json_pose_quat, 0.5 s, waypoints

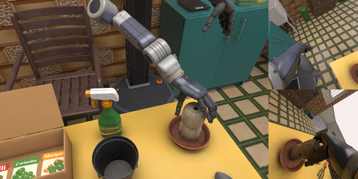R 719 -51 122, 40 -4 -91, 58 78 22, 92, tips 15 -7 125, 21 100 125, 3 100 125, -12 100 122, -27 97 106. L 486 140 278, 27 -24 -93, 1 -97 25, 96, tips 15 12 123, 21 -106 124, 4 -106 125, -13 -107 122, -28 -104 102. Camera 1055 -343 614, -70 19 -68, 27 96 -1
{"right": {"position": [0.719, -0.051, 0.122], "rotation": [0.201, 0.325, 0.923, 0.049], "gripper": 0.092, "thumb": [0.015, -0.007, 0.125], "index": [0.021, 0.100, 0.125], "middle": [0.003, 0.100, 0.125], "ring": [-0.012, 0.100, 0.122], "little": [-0.027, 0.097, 0.106]}, "left": {"position": [0.486, 0.140, 0.278], "rotation": [0.126, 0.983, 0.020, 0.133], "gripper": 0.096, "thumb": [0.015, 0.012, 0.123], "index": [0.021, -0.106, 0.124], "middle": [0.004, -0.106, 0.125], "ring": [-0.013, -0.107, 0.122], "little": [-0.028, -0.104, 0.102]}}

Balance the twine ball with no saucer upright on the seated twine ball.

{"right": {"position": [0.697, -0.049, 0.172], "gripper": 0.096, "thumb": [0.015, -0.012, 0.123], "index": [0.021, 0.106, 0.124], "middle": [0.004, 0.106, 0.125], "ring": [-0.012, 0.107, 0.122], "little": [-0.028, 0.104, 0.102]}, "left": {"position": [0.486, 0.141, 0.278], "rotation": [0.126, 0.983, 0.020, 0.134]}}
